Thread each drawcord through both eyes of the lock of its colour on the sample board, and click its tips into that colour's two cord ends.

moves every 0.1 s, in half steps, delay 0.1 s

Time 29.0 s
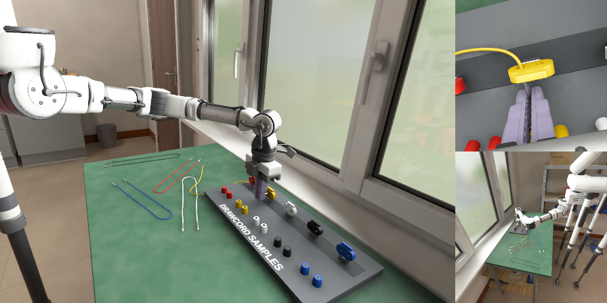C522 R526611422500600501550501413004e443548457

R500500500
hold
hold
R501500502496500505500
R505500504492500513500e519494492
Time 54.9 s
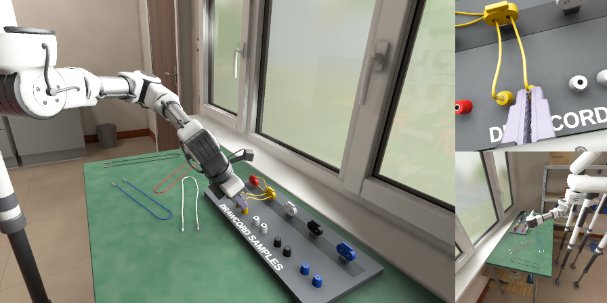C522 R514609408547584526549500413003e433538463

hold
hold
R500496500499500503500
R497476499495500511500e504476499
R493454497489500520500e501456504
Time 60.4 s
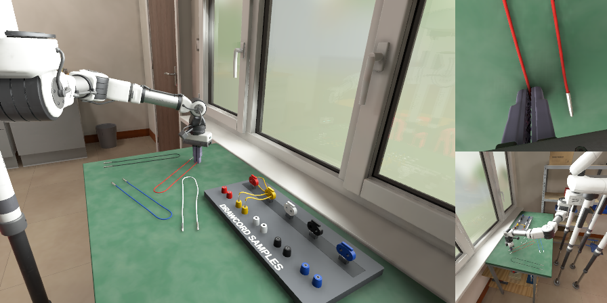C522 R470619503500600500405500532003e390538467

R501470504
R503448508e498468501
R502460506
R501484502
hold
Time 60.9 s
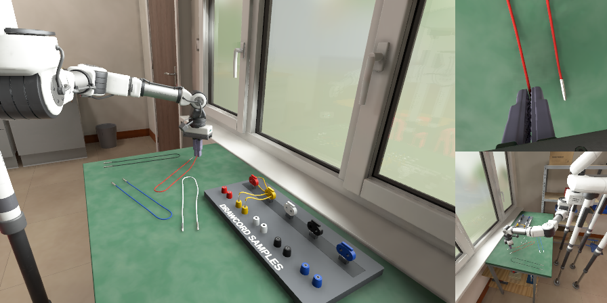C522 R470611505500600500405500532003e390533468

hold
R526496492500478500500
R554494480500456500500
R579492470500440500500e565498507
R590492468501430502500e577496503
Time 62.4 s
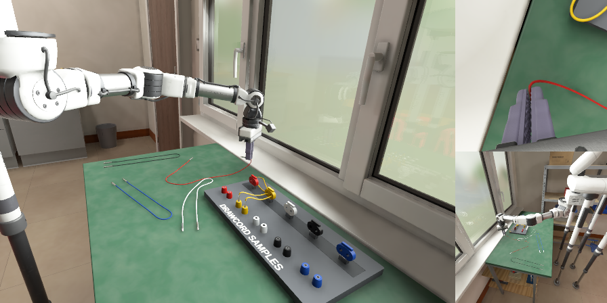C522 R526605484500600500466500406003e442533460

R554504430502428499500e546502479
R541504421500430500500e532500483
R528508416500434500500e517500489
R516510417500440500500e508504494
R499510428500452500500e498498501
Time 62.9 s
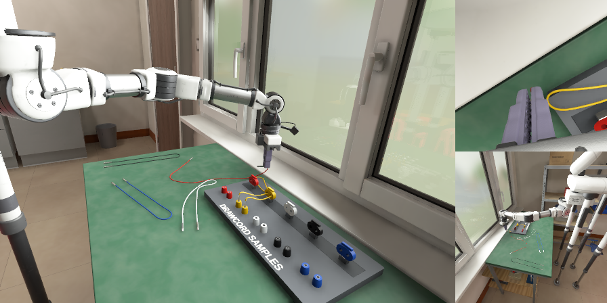C522 R538606467500600500523500403003e449533456

R486510440499464498500
R475506456499480498500
R473508470498492501500
R484502487498498501500
hold
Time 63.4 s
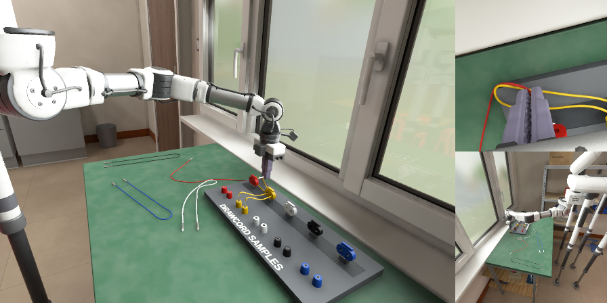C522 R534608452500600500549500413003e445533458

hold
R500500500
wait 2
R497500499
R494500499
R493498497
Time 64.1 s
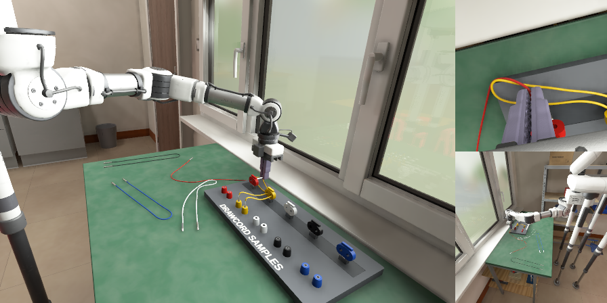C522 R533608452500600500549500413003e444534459

R492498496
R489500495
R486500493
R482500491500498500500
R479500487
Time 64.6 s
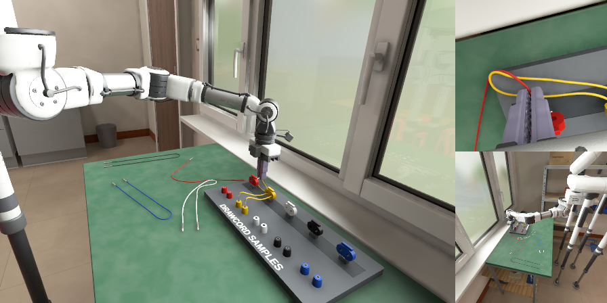C522 R530608450500600500549500413003e442533460

R479500487
R480500489e486490507
R488500493
hold
hold
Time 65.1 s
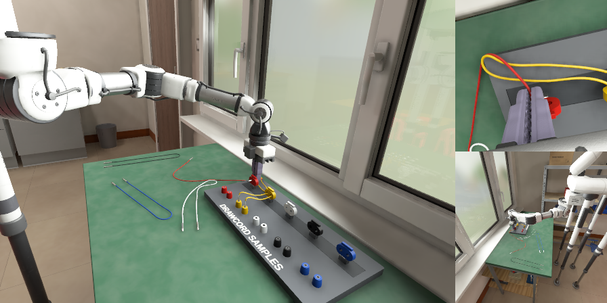C522 R526608448500600500550500413003e438532462

hold
hold
R500500500500500500511
hold
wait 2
R500494500
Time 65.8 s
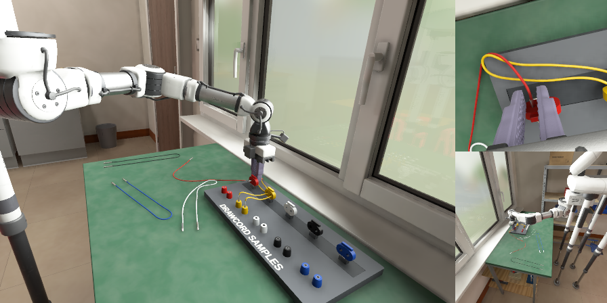C522 R526608448500600500550500413014e438532462

R502474499
R498458497
R483464490
R469480483
R465500480
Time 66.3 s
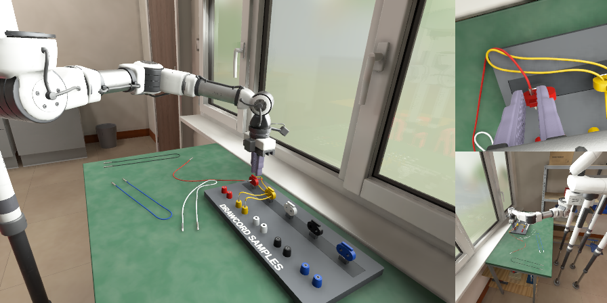C522 R525601447500600500550500413014e437529462

R472514483e481500508
R485526488e492504503
R496534498
R502538499
R501530502
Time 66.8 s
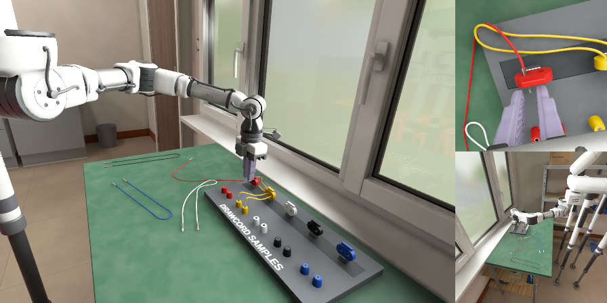C522 R519605443500600500550500413014e433530464

R500518500
hold
hold
R500498500500500500486
hold
hold
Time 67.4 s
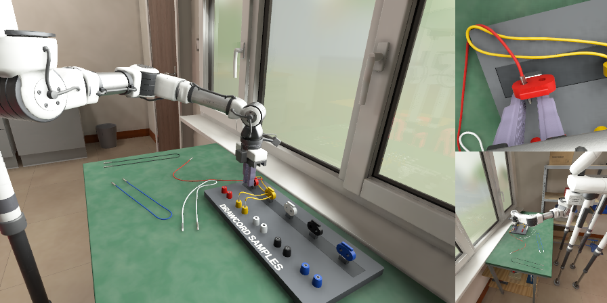C522 R519610443500600500550500413014e433533464

hold
hold
R495502496
R487504492
R482506488
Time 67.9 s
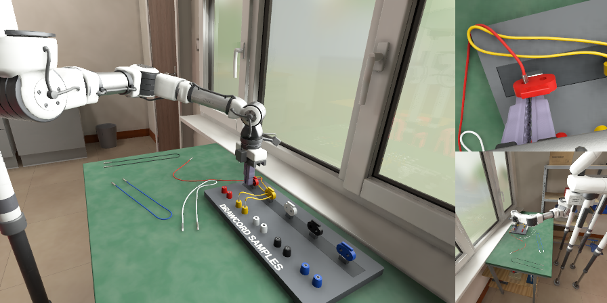C522 R519609444500600500550500413004e433532464

R478508486500502500511
R485506488
R493504493
R498502497498500501500
R500502500
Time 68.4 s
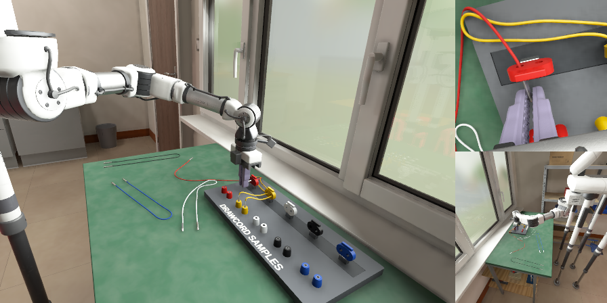C522 R515610441501600501549500413013e430533465

R502500503496500508500
R505500504491500516500
R509498506489500520500
R511498505489500520500e542502484
R509498506487500521500e544498482
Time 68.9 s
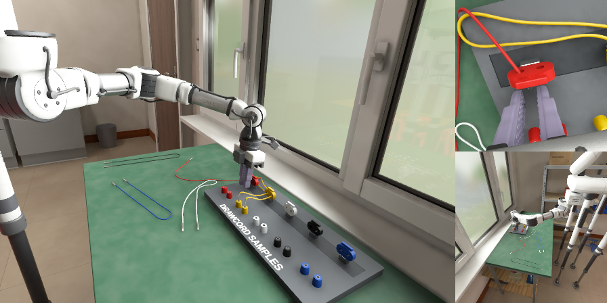C522 R516610442491600495549500413015e434534463

R507500507489500522500e544504480
R506500505493500514500
hold
R502500499500500500500
hold
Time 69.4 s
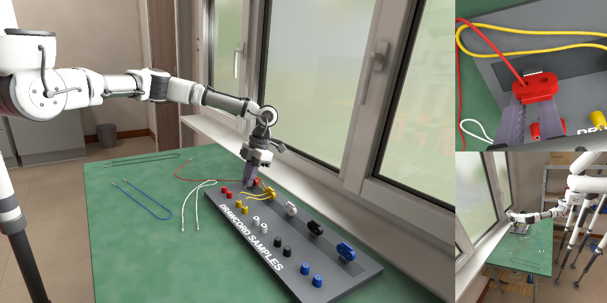C522 R518610443478597487549500413015e443535459

R501500502
hold
R501498502
R501498502500500500485
hold
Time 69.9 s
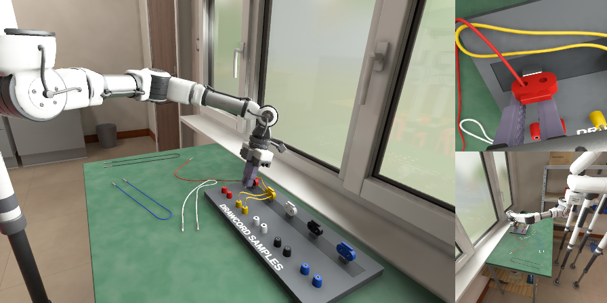C522 R518610443478597487549500413015e443535459

hold
hold
hold
hold
R494496499504498495500
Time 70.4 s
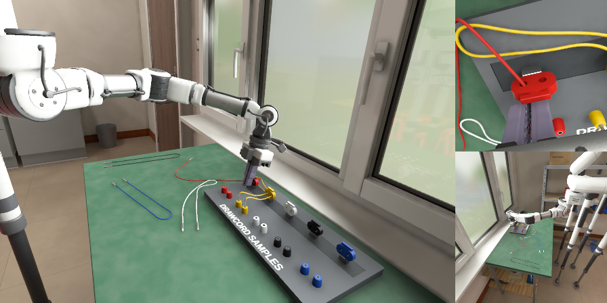C522 R518610443478597487549500413004e443535459

R478488486510498483500
R462480475515500473500
R452476475520500462500
R452476479522500458500e398466531
R452476482523500455500e395464523
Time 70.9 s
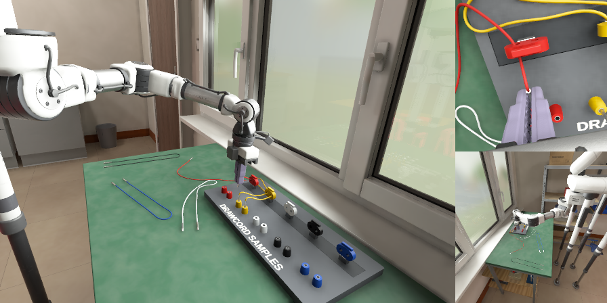C522 R509605438504600503550501413003e423528466

R453476484525502454500e399474515
R455480484526502453500
R465486488525500454500
R480502492521500459500
R495512496517500469500
